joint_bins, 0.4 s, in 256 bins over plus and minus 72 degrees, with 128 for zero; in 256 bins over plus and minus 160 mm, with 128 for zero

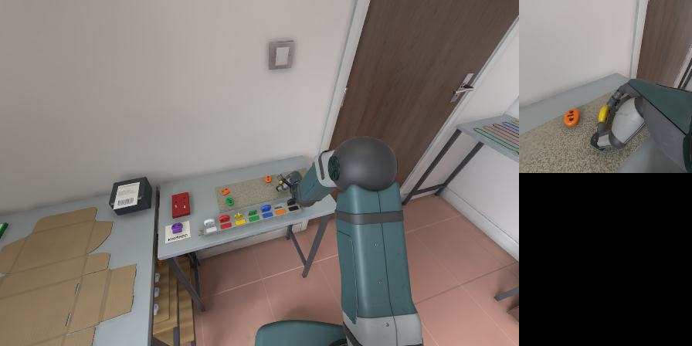R joints -12 39 114 -30 57, 665 167 14, 36 59 -72, 87 -50 2, 21, tips 16 22 106, 17 71 108, 6 43 67. Torso joints 507. Base. Head 7 44. Camera 22 183 683, 71 9 -69, 12 -99 0

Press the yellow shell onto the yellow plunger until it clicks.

128 129 129 125 129 47 128 128 128 128 128 128 128 128 128 128 128 128 128 128 128
